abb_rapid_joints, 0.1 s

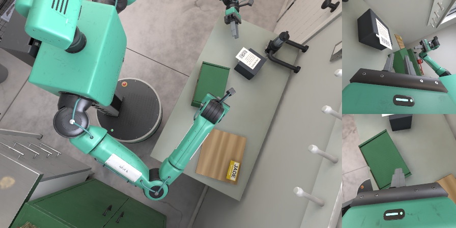R joints 62 27 -60 104 -112 76 0, 603 6 162, 23 51 -83, 92 -40 0, 0. L joints 46 63 -58 72 -18 66 -49, 643 385 123, 29 -95 -13, -56 -28 78, 29. Torso joints 674. Base. Camera 433 -272 1046, -4 18 -98, 98 21 0
T_ROB_R: MoveAbsJ [62.5,27.1,-60.4,104.3,-111.6,76.1,0.4], vmax, fine, tool0;
T_ROB_R: g_MoveTo 0.0;
T_ROB_L: MoveAbsJ [46.2,62.9,-58.3,72.4,-17.8,66.0,-49.4], vmax, fine, tool0;
T_ROB_L: g_MoveTo 28.9;
Set_torso [674.1];
Set_base [0.0,0.0,0.0];

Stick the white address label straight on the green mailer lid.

T_ROB_L: MoveAbsJ [47.8,61.2,-60.5,68.7,-16.5,66.8,-38.1], vmax, fine, tool0;
Set_base [0.2,0.1,0.0];
